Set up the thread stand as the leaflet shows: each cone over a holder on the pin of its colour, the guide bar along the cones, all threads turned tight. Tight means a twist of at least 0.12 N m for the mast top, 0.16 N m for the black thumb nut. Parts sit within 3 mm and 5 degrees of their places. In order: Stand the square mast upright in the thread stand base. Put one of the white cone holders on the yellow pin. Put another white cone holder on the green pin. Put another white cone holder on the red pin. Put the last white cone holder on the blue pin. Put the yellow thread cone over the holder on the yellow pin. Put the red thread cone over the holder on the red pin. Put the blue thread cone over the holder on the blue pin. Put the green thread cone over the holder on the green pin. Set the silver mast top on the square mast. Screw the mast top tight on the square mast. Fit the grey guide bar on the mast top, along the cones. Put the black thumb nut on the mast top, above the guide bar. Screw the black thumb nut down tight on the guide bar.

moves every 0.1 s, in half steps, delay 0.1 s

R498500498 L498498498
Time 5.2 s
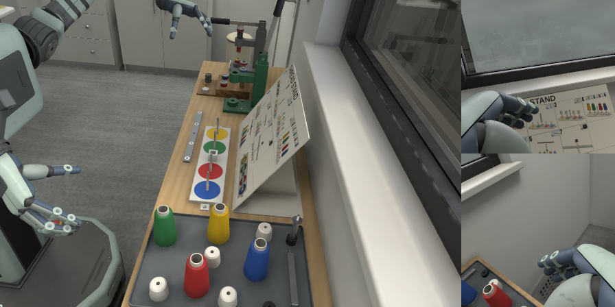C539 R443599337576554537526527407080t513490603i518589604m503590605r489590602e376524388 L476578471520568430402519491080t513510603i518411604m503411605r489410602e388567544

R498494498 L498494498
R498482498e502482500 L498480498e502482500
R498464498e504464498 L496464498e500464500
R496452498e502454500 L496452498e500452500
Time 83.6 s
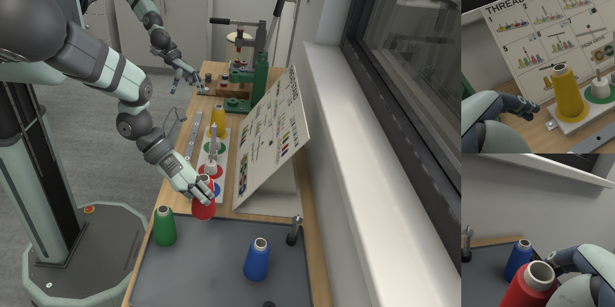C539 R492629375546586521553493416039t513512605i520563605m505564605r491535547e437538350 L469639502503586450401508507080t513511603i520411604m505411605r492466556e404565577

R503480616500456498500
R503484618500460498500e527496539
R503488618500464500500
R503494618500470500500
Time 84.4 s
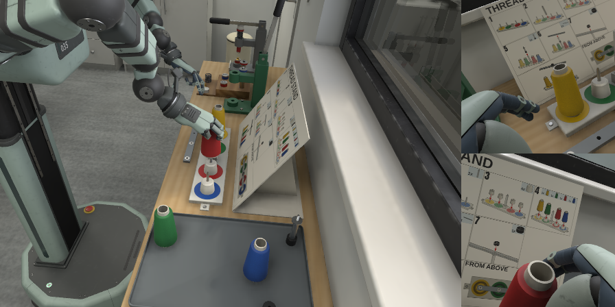C539 R494626424531586540586493450039t513512605i520563605m505564605r491535547e450535374 L469639502503586450401508507080t513511603i520411604m505411605r492466556e404565577

R498518520
R498510504502498500500
hold
hold
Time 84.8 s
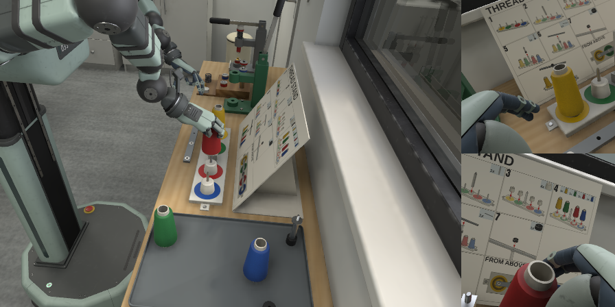C539 R494629429529586541588493452039t513512605i520563605m505564605r491535547e453538380 L469639502503586450401508507080t513511603i520411604m505411605r492466556e404565577

hold
hold
hold
Rt500518497i500492499r500501499
R496498496
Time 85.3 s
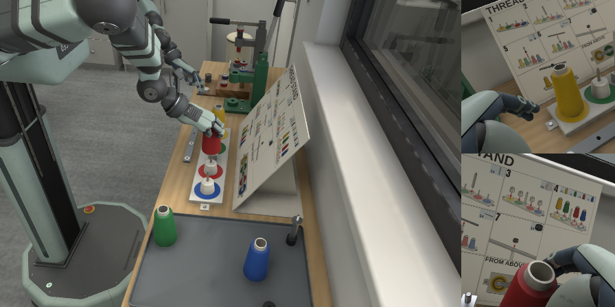C539 R494629429529586541588493452039t513512605i520563605m505564605r491535547e453538380 L469639502503586450401508507080t513511603i520411604m505411605r492466556e404565577

hold
hold
hold
R500502498500500502500
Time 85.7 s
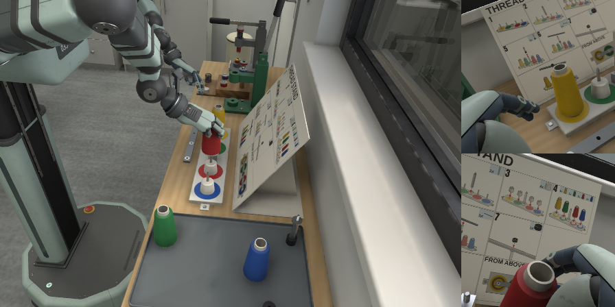C539 R494629428529586541588493452038t512512605i521563606m505564606r491536547e453538380 L469639502503586450401508507080t513511603i520411604m505411605r492466556e404565577

R500506498500500504500
R500516498
R498528498
R498544498
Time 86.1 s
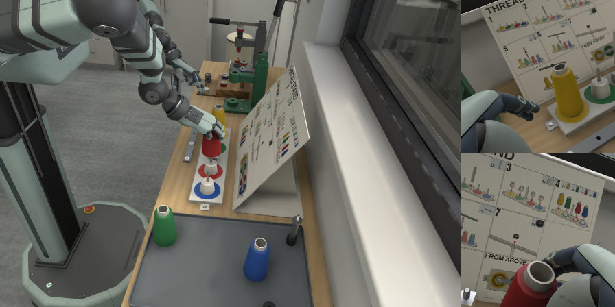C539 R495632428528587541588495452038t511512605i521563606m505564606r491536546e453539379 L469639502503586450401508507080t513511603i520411604m505411605r492466556e404565577

R498554498t503518497
R498558498
R498554498e510546502
R498540498
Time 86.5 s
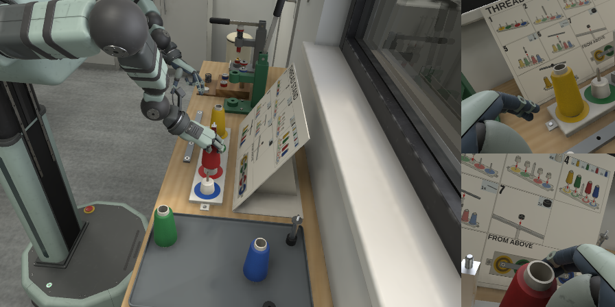C539 R495644428528587541588495453039t513512605i521563606m505564606r491536546e456547381 L469639502503586450401508507080t513511603i520411604m505411605r492466556e404565577

R498522498t501513498i499494499m499493498
R498508498t500505500i500498500m500498500
Rt500499500i500501500m500501500
hold
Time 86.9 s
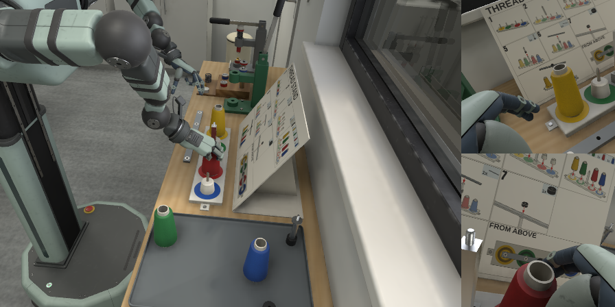C539 R495648428528587541588494453040t513511605i521564606m505564606r491536546e457552381 L469639502503586450401508507080t513511603i520411604m505411605r492466556e404566577

Ri500501500m500501500
Rt500499500i500501500m500501500
Rt500497500i500503500m500503500
Rt500494500i500508500m500507500r500499502
Rr500498505
Rt500498500i499505500r500498506
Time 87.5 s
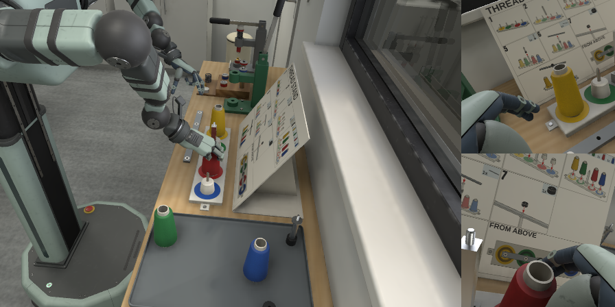C539 R495648428528587541588495453047t513508605i521568606m505568606r491536547e457552381 L469639502503586450401508507080t513511603i520411604m505411605r492466556e404566577

Rr500498506
Rr500499504
Rr500500503
hold
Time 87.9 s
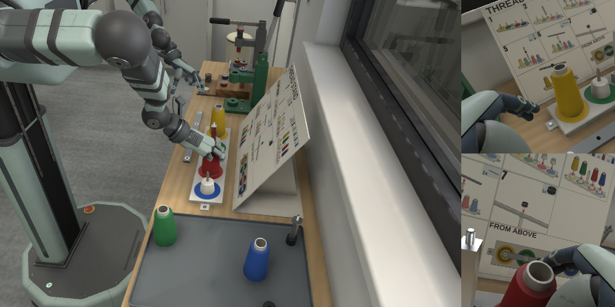C539 R495648428528587541588495453054t513506605i520573606m505573606r491534554e457552381 L469639502503586450401508507080t513511603i520411604m505411605r492466556e404566577

hold
R494488492500502500500
R492476482t500497500i500503500m500503500
R493462458500506500500
R497456432500510500500
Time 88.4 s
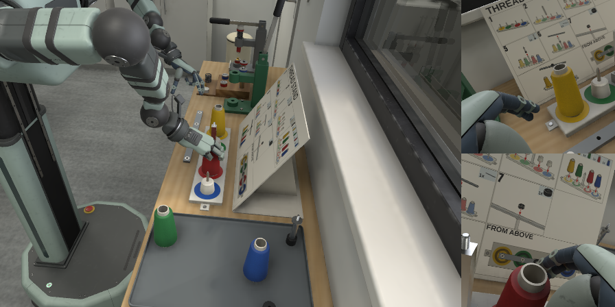C539 R494646427528587541587495452055t512505605i520573606m505573606r491534555e457550380 L469639502503586450401508507080t513511603i520411604m505411605r492466556e404566577

R506458406500516500500
R514464390500522500500
R521472384500528498500
R527478383500534498500
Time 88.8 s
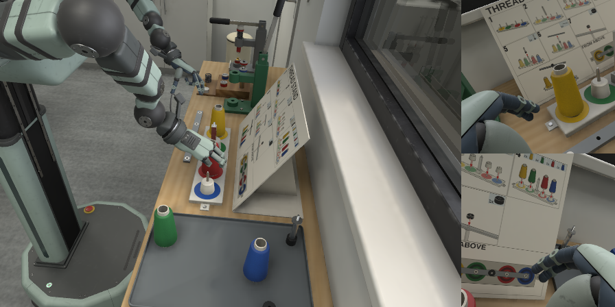C539 R495637408532587537581495442060t512503605i520575606m505576606r491534555e450542366 L469639502503586450401508507080t513511603i520411604m505411605r492466556e404566577

R529484383500538500500
R531490383500538500500
R533494383500538498500
R535498381498536498500e483514470
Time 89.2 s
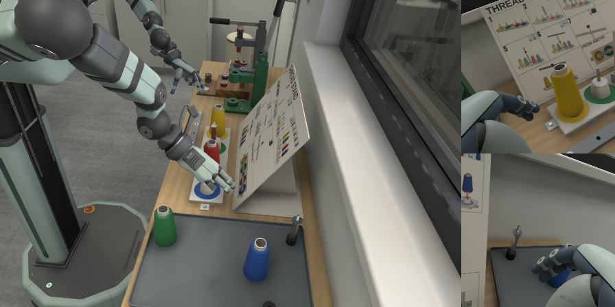C539 R502634383542587528563495423060t512503605i520575606m505576606r491534555e443539356 L469639502503586450401508507080t513511603i520411604m505411605r492466556e404566577

R539502385498530498500
R538510389500526500500
R538516405500518500500
R536518427500512500500
